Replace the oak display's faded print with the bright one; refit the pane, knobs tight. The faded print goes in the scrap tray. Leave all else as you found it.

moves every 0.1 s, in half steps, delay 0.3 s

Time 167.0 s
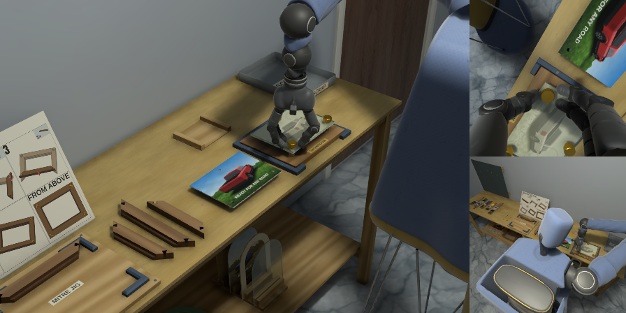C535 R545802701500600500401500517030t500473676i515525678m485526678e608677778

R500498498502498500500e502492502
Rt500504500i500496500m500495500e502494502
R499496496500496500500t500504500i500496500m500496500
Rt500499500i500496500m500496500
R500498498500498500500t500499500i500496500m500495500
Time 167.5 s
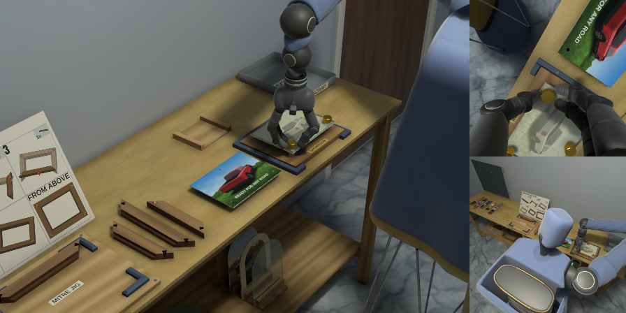C535 R545802701500600500401500516026t500475676i515523678m485523678e607676778

R500498498500498500500i500496500m500496500
Ri500496500m500495500
R502498498500498500500i500496500m500501500
R502498498502496500500t500501500i500501500m500499500
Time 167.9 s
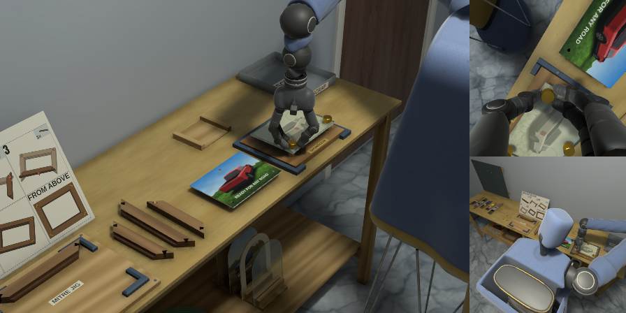C535 R545802701500600500401500514019t500476677i515518678m485517678e607676778

Rt500506498i500497499m500496498
R499498496500492500500t500510496i500493497m500492497
R500498498500458500500t500510496i500492497m500491497
R500496498500422500500e507492503
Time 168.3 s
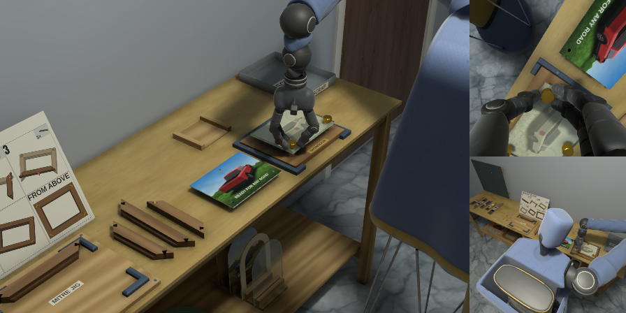C535 R545802701500600500401500513018t500475677i515516678m485516678e607676778

R500496498500404500500t500509497
R499496496500400500500t500511496i500492497m500492497e504486499
R500496498500400500500t500513495i500491496m500490496
R500496498502400500500i500490496
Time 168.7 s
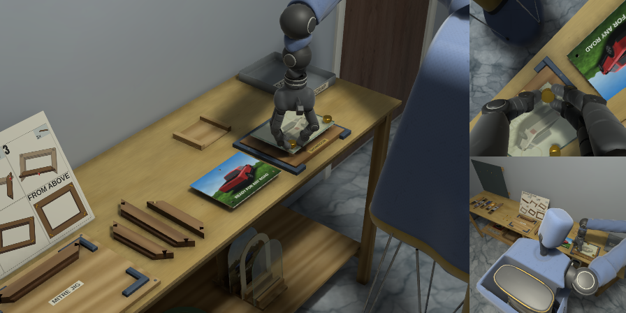C535 R545803701500600500401500483014t500478676i515515678m485514678e607675778

R502496498502398500500e499490496
R501496496500400500500
R500496498500400498500e504488499
R500496498500400498500
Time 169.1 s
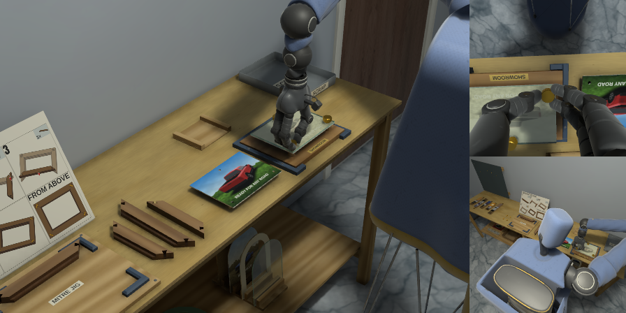C535 R545803701499600500437500422014t500478676i515515677m485514678e607673777

R500496498502400500500e500488498
R502496498500400500500
R502496498500400500500e501486496
R500496498500400500500
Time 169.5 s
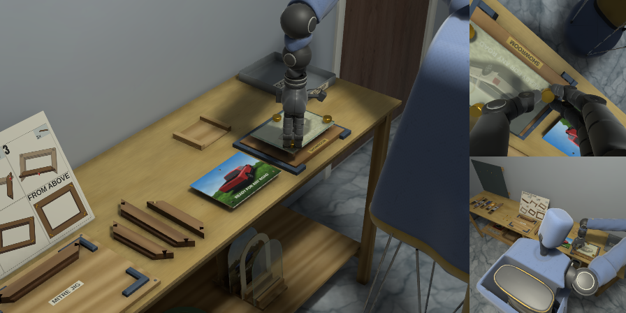C535 R545802701500600500505500400014t500478676i515515677m485514678e606670776

R500496498502400500500
R500496498500400500500e499488496
R500496498500400500500
R502496498500400500500
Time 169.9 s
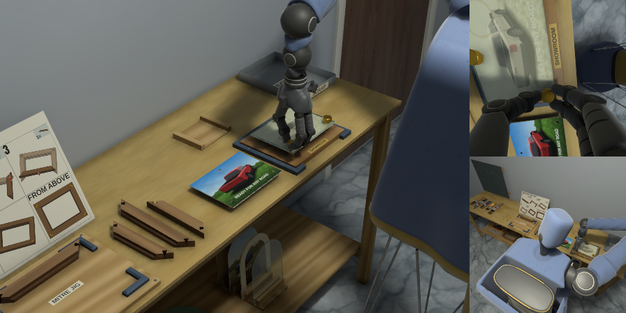C535 R545802701500600499570500429014t500478676i515515677m485514678e606667775

R502496498502398500500e499488496
R500496498502398500500
R500496498500400500500e499484494
R500496498500400500500
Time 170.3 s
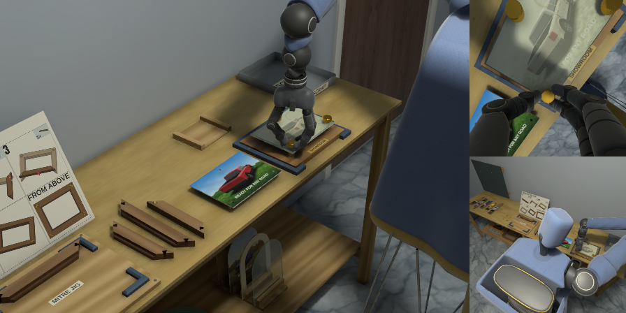C535 R545802701500600499600500494014t500478676i515514677m485514678e605665774

R500496498500400500500
R500496498500400500500e499488494
R500496498500400500500
R500496498500400500500
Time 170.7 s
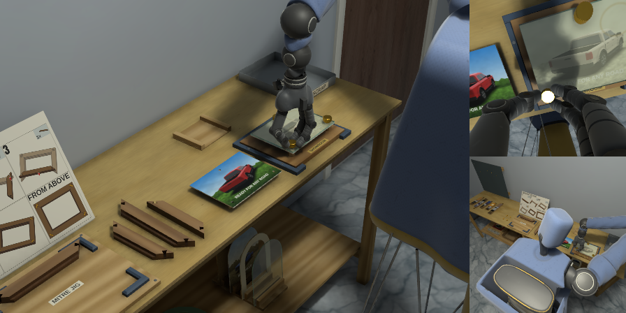C535 R545802701500600500578500562014t500478676i515515677m485514678e604661772

R500496498500400500500e499486494
R500496498500400500500
R500496498502400500500
R500496498500410500500e499488494
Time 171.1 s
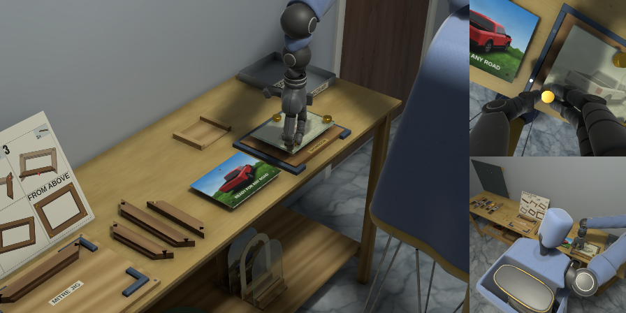C535 R545802701500600500517500598014t500478676i515515677m485514678e603658771

R500496498500444500500
R500496498500480500500
hold
R500496498500500500500t500511497i500493498m500492497
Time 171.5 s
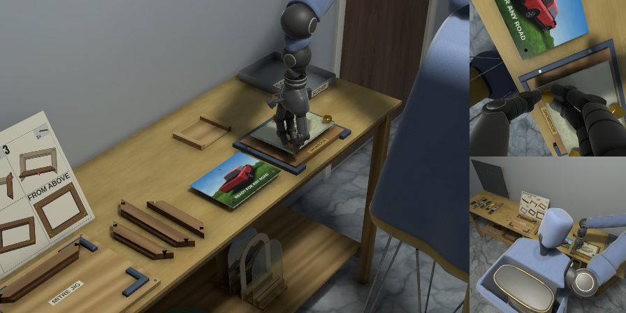C535 R545802701500600500449500586014t500478676i515514677m485514677e601655769

Rt500513496i500492497m500491497
Rt500510497i500494498m500493498
R500496498500502500500t500503499i500498499m500498499
R500496498500504500500t500499500i500501500m500501500
R500498498500508500500t500498500i500502500m500502500
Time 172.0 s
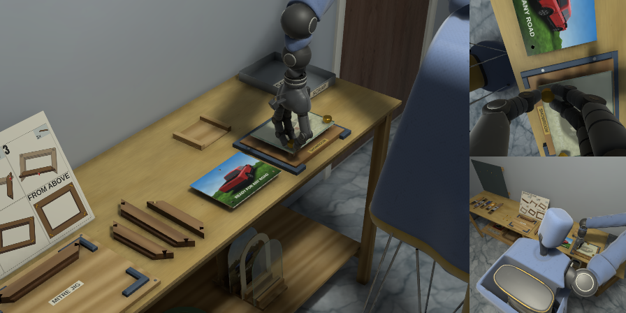C535 R545802701500600500442500581014t500478676i515515677m485514678e601654769

R499498496500518500500t500497500i500503500m500503500
R499498496500550500500t500496500i500506500m500505500
R502498498502582500500t500495500i500508500m500511500
R502498498502598500500t500498500m500510500e506516509
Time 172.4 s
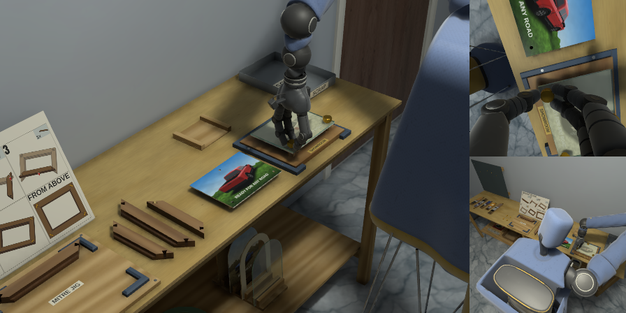C535 R545802701500600500446500584018t500475677i515516678m485515678e602654769

R500496498500598502500t500501500i500505500m500506500
R500498498500600502500e510516510
R502498498500600500500
R501498496500600500500
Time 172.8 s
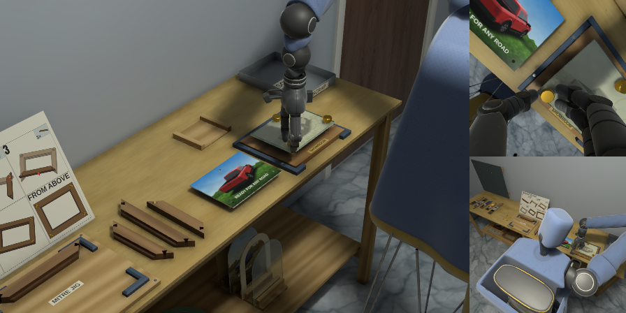C535 R545802701501600500501500600031t500471677i515524678m485525678e602657770

R499498496500600500500e508518509
R500498498500600500500
R502498498500600500500
R502498498500600500500e507514507
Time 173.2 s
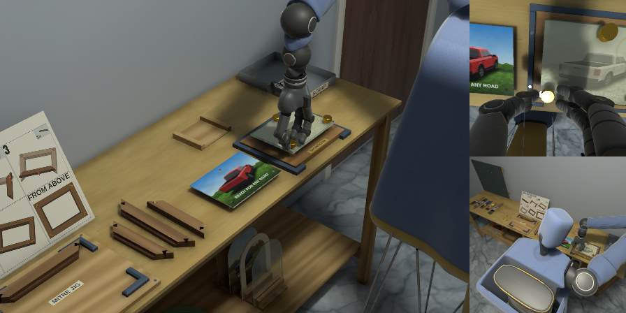C535 R545802701500600499560500580030t500473677i515526678m485526678e604660772

R500498498502600500500
R499496496502600500500
R501498496500600502500e510520510
R502498498500600502500
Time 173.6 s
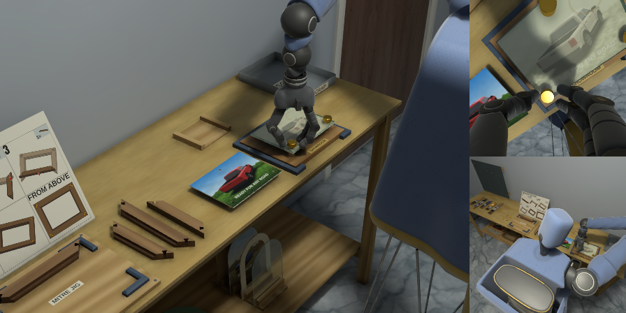C535 R545802701500600499599500511030t500473677i515526678m485526678e605663774

R502498498500600500500
R500498498500600500500e505516505
R500498498500600500500
R499496496500600500500e507512507
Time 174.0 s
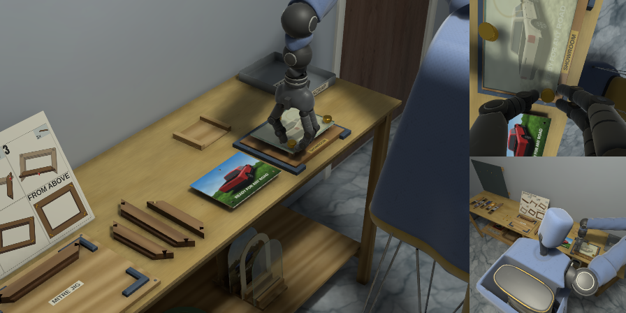C535 R545802701500600499581500442030t500473677i515526678m485526678e606666775

R499498496500600500500
R500498498500600500500e505514505
R502498498500600500500
R502496498500600500500
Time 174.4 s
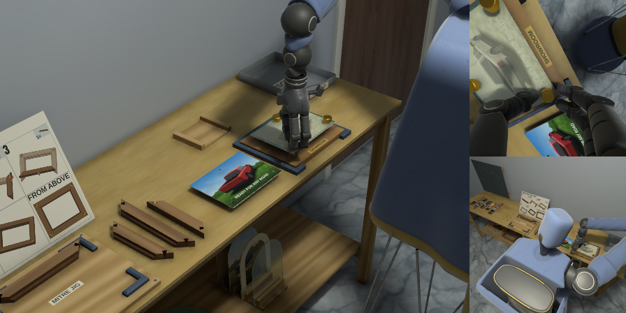C535 R545802701500600500522500402030t500473677i515526678m485526678e606669776

R502498498500600500500e505512503
R500498498502600500500
R499498496502600500500
R499498496500600500500e505518505
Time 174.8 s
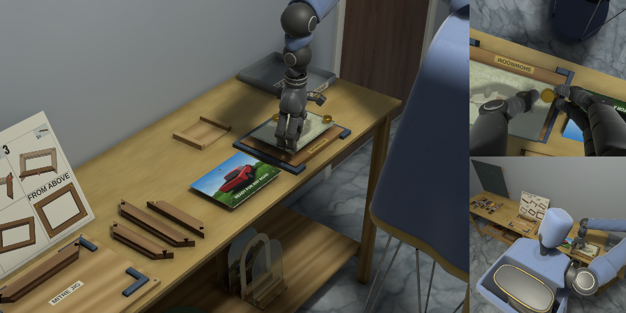C535 R545802701500600500452499413030t500473677i515526678m485526678e607672777

R500498498500578502500
R500498498500538502500
R501498496500510500500
hold
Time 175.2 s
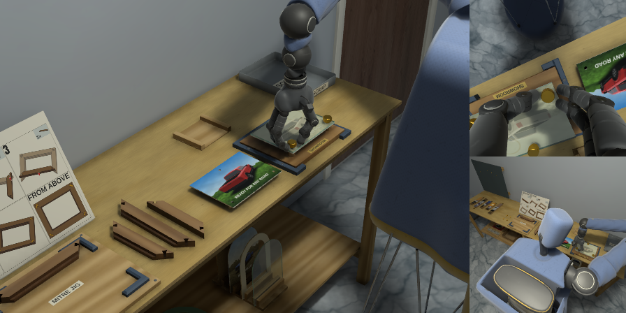C535 R545802701500600500406500466030t500473677i515526678m485526678e607674777

hold
Rt500505500i500496500m500495500
R500498498500498500500
Rt500505500m500495500
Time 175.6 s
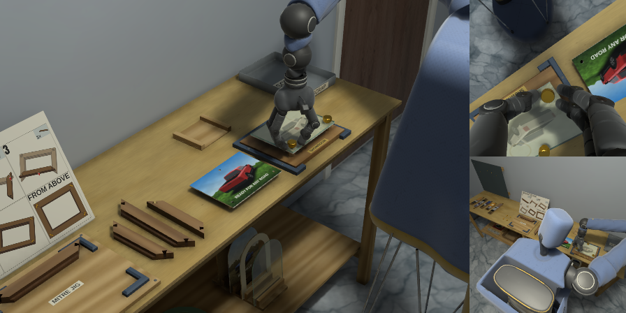C535 R545802701500600500403500475030t500473677i515526678m485526678e607675777

R502498498500496500500t500501500i500496500m500495500
Rt500499500i500496501m500495500
Rt500499500m500495500
R500498498500498500500i500495500m500495500
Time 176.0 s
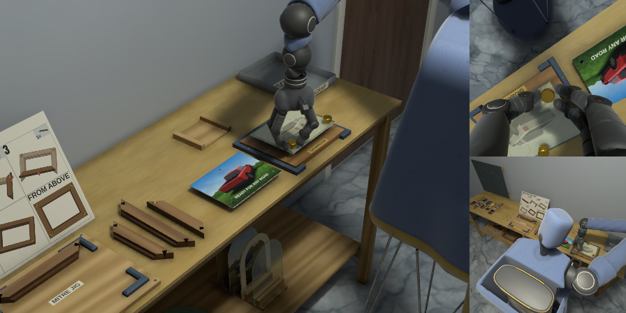C535 R545802701500600500403500474022t500477677i515522678m485521678e607675777

Ri500494500m500495500
R500496498500498500500i500494500m500500499
R500496498502496500500t500503499i500498499m500497499
R502498498t500509497i500495497m500493497
